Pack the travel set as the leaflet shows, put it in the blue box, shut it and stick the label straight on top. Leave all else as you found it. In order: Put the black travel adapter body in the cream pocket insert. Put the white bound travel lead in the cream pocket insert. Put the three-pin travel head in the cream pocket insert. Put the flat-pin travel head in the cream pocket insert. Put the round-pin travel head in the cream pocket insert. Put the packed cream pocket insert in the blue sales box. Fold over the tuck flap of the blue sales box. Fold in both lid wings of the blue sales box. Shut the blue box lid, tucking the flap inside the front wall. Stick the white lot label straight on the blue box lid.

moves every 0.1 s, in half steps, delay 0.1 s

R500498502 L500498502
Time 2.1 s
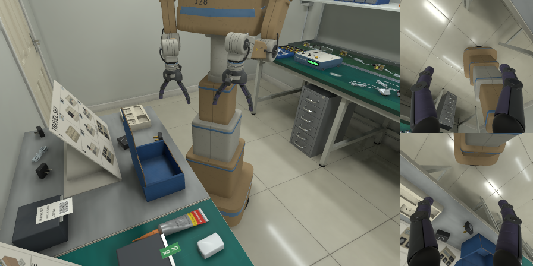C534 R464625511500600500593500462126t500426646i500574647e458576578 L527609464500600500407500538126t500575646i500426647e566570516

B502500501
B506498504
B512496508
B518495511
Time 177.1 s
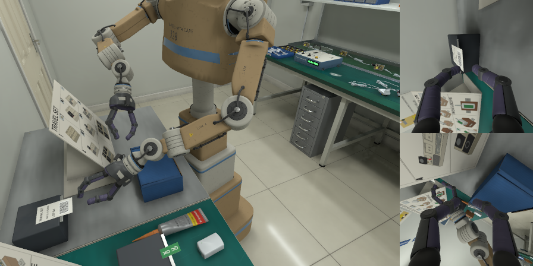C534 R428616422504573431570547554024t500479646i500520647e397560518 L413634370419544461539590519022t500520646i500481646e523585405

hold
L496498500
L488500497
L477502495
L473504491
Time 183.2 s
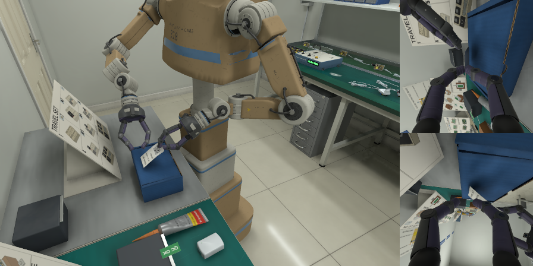C534 R441625416522568430592511539024t500479646i500520647e405571518 L463625416417544466540590516000t500504645i500492646e570587417

R509520477 L500512502503500492500e489498487
R507520477500500498500 L500512502506500485500t500494498i500513495
R508520479 L500510502508500481500
R507518487 L500510504508500479500
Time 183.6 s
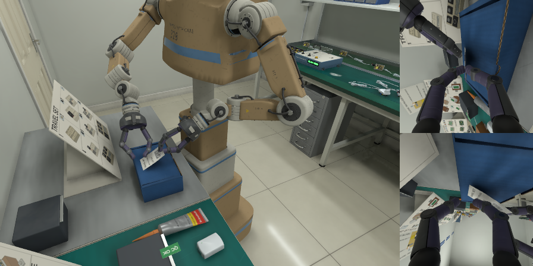C534 R443630411523568430592510539024t500479646i500520647e411572513 L463628416422553468549585520000t500505645i500492646e568587414

R503516494 L500508504508500481500
R502514498 L500504504506500483500
R502512502 L500502502505500487500
R500508504
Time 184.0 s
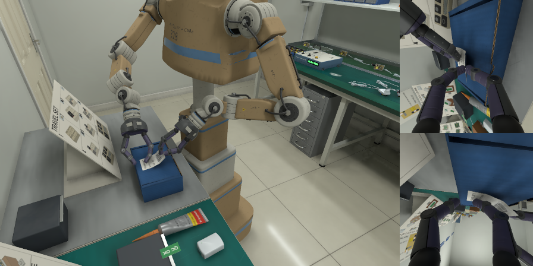C534 R444634409523568430592510539024t500479646i500519646e413572511 L463631416429563470559577524000t500505646i500493646e565586412

R498508504
hold
hold
R496506504i500502501
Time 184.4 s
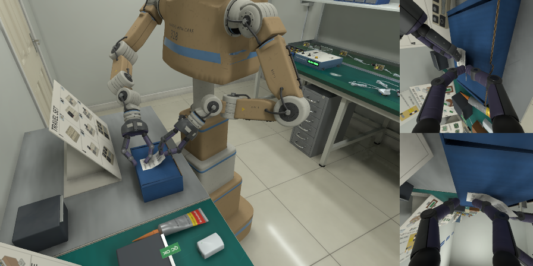C534 R444634409523567430592509539023t500479646i500519646e414573511 L463631416429564470559577524000t500505646i500493646e565586411

R496508504i500502502
hold
Ri500503502
hold
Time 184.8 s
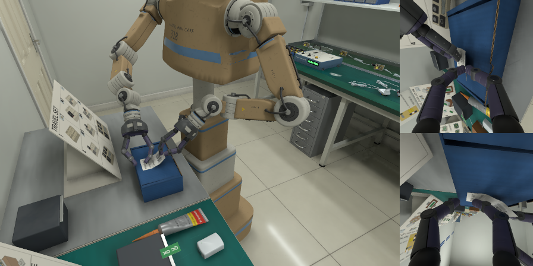C534 R444634409523567430592509539023t500479646i500518646e414573511 L463631416429564470559577524000t500505646i500493646e565586411

Ri500504502
Lt500495498i500509496
Ri500504503 Lt500498499i500503498
Lt500501500i500499500
Ri500505503 Lt500503500i500497500
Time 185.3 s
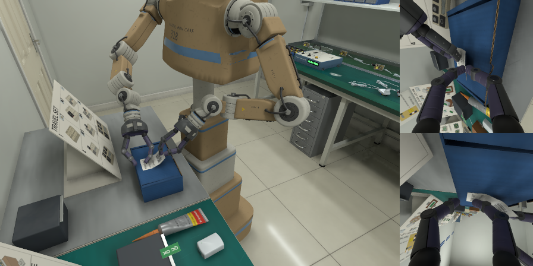C534 R444634409523567430592509539023t500479646i500519646e414573511 L463631416429564470559577524000t500505646i500492647e565586411

Lt500506500i500495500
Lt500510500i500493500
Ri500506503 Lt500510500i500496500
Lt500508500
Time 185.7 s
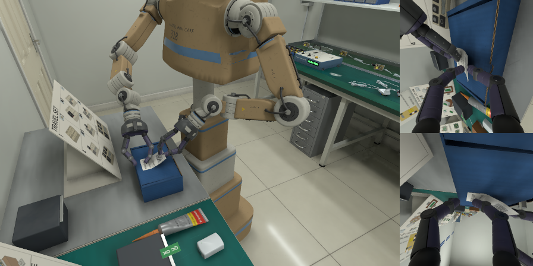C534 R444634409523567430592509539023t500479646i500519646e414573511 L463631416429564470559577524010t500513646i500487646e565586411

hold
hold
Ri500506502
Lt500499499
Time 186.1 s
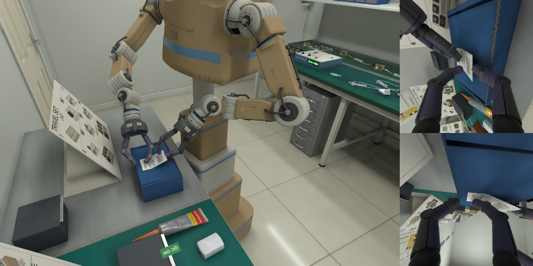C534 R444634409523567430592509539023t500479646i500519646e413573511 L463631416429564470559577524017t500519646i500486646e565586411

Lt500498499
Ri500507503 Lt500497499
Lt500497500
L502496504
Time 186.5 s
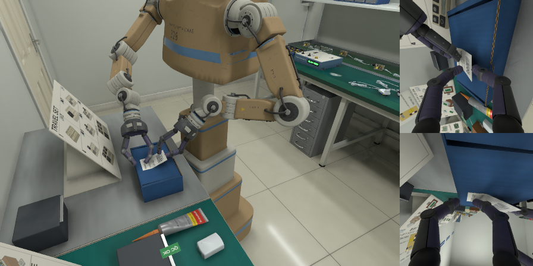C534 R443634409523567430592509539024t500479646i500519646e413573511 L463631416429564470559577524015t500517645i500486646e565586411

L505496506t500498500
L505498506
L507498505502500500500
L507496505t500499500
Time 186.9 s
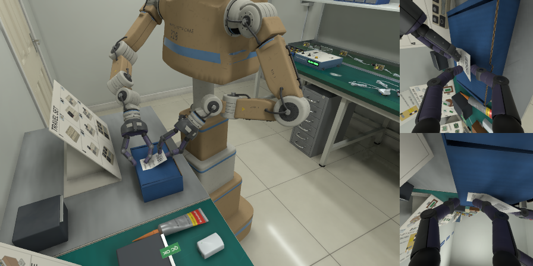C534 R443634409523567430592509539024t500479646i500520646e413573511 L464631416429564470559577524013t500515646i500486646e565586411

Ri500507503 L509496505
R500510504 L509496507500500498500t500499500
L509496507
L506496503
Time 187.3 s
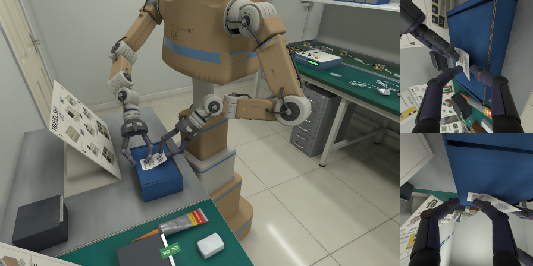C534 R443634409523567430592509539024t500479646i500519647e413573511 L465631417429565471560576525012t500514646i500486646e566586412

Ri500508503 L504498502
L504498504t500501500
L505498506
Ri500509503 L509498505
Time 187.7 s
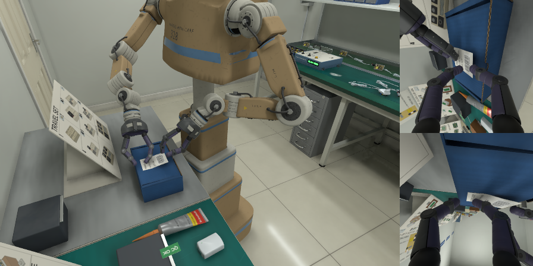C534 R444634409523567430592509539023t500479646i500519647e414573511 L466631417429565471560576525012t500515646i500486646e567586412

L513496507
L517492506
L525490503
Ri500510502 L534488494500500500500
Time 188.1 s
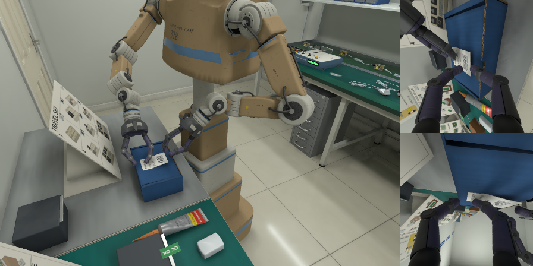C534 R444634409523567430592509539023t500479646i500519647e414573511 L469630418429565471560576525013t500515646i500486646e570585412

L538484480
L540482465
Ri500509503 L543480457
L541480457
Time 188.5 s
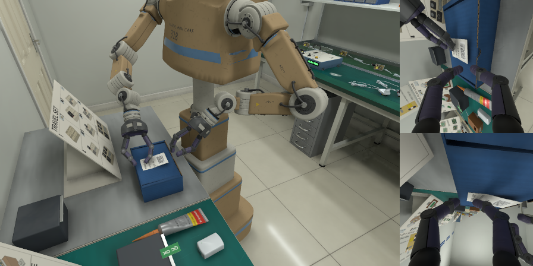C534 R443634409523567430592509539024t500479646i500520646e414573511 L477627413430565471560576525013t500515646i500486646e577572404

L533484468
L522488479
Ri500510504 L511492491
hold
